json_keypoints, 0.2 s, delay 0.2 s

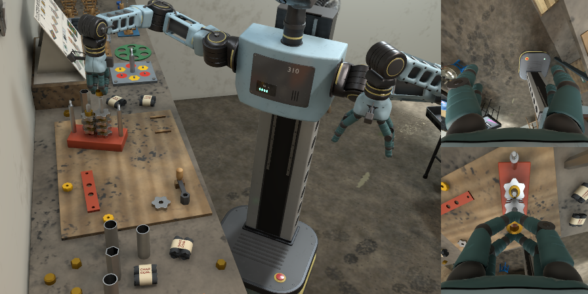R 288 -558 223, 0 1 -100, -94 -35 0, 0, tips 19 -3 130, 19 4 131, -19 3 129, -19 -3 129. L 377 293 364, 0 0 -100, 0 -100 0, 112, tips 19 66 131, 19 -66 131, -19 -66 131, -19 66 131. Base. Camera 1447 324 1051, -75 -29 -59, -40 92 6
{"right": {"points": [288.4, -559.0, 342.7, 297.7, -554.9, 222.7, 279.0, -561.8, 222.7], "thumb": [19.2, -2.7, 129.8], "index": [18.6, 3.6, 130.8], "middle": [-18.6, 2.9, 129.0], "ring": [-18.6, -3.3, 129.5]}, "left": {"points": [376.8, 293.0, 483.9, 376.6, 227.3, 363.8, 376.5, 359.0, 364.0], "thumb": [18.6, 66.1, 131.0], "index": [18.6, -66.1, 131.1], "middle": [-18.6, -66.1, 131.1], "ring": [-18.6, 66.1, 131.0]}, "base": [0.0, 0.0, 0.000]}

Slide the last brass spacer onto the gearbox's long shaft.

{"right": {"points": [286.8, -555.6, 333.0, 296.9, -554.6, 213.0, 278.0, -561.5, 213.1], "thumb": [19.0, 7.7, 124.6], "index": [18.6, -14.6, 120.3], "middle": [-18.6, -10.5, 121.7], "ring": [-18.6, 11.1, 121.0]}, "left": {"points": [376.4, 293.0, 483.9, 376.2, 227.4, 363.8, 376.2, 359.1, 364.1]}, "base": [0.1, 0.1, 0.000]}
